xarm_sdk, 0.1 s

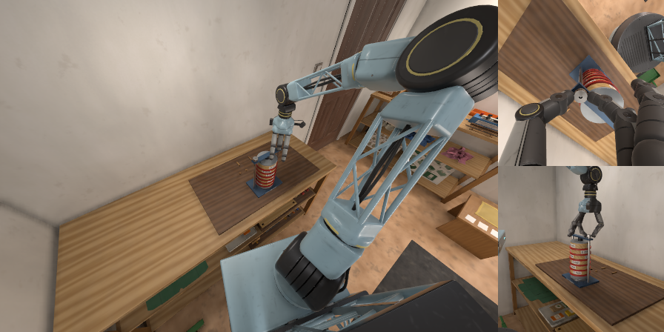R 618 -175 298, 0 0 -100, -87 48 0, 21, tips 0 -24 175, 30 96 176, 0 20 177, -30 98 175. Head -17 48. Camera 15 180 884, 64 -20 -74, -29 -96 0
arm.set_servo_cartesian([617.6, -174.8, 297.7, -180.0, 0.1, -119.0])
arm.set_gripper_position(116)
arm.move_thumb(0.0, -23.9, 175.2)
arm.move_index(30.3, 96.4, 175.5)
arm.move_middle(0.0, 20.2, 177.5)
arm.move_ring(-30.3, 97.7, 175.1)
head.move(-17.0, 48.0)

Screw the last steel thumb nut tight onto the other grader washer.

arm.set_servo_cartesian([617.4, -175.8, 297.5, -180.0, 0.1, -123.0])
arm.set_gripper_position(33)
arm.move_thumb(0.0, -13.2, 171.6)
arm.move_index(30.3, 94.0, 176.3)
arm.move_middle(0.0, 2.8, 170.9)
arm.move_ring(-30.3, 95.7, 176.3)
